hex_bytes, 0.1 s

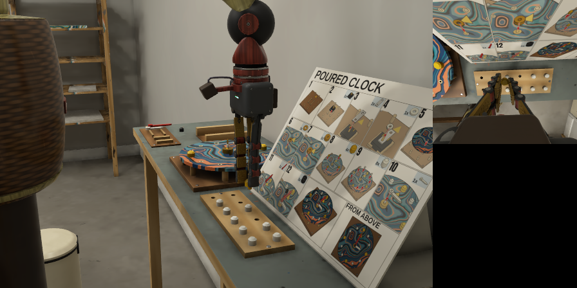R 62 289 813, 1 100 0, 31 -1 -95, 17. Base. Camera 369, 0 27 96, 100 1 0

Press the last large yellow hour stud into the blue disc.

8296D67D7800800800FFB800800800
